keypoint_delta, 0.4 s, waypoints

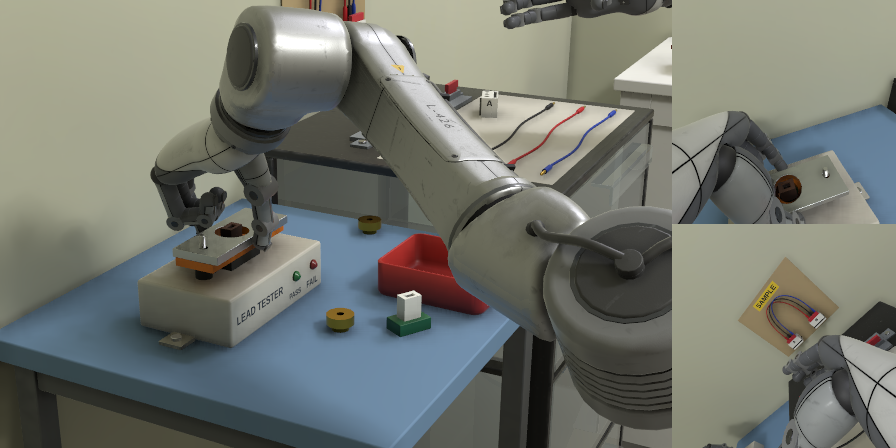R 249 213 1300, -67 11 -73, -72 14 68, 104, tips 9 -10 133, 25 112 135, 7 113 135, -11 113 131. L -100 366 962, 15 93 33, 91 0 -42, 30, tips 13 -17 134, 16 -80 136, 6 -47 80, -11 -44 72. Camera 443, 0 35 94, 100 1 0

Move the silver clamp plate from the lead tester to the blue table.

R500500500500500500500500500 L500482500484499507517499491t501481497i502517496m500500495r500500495
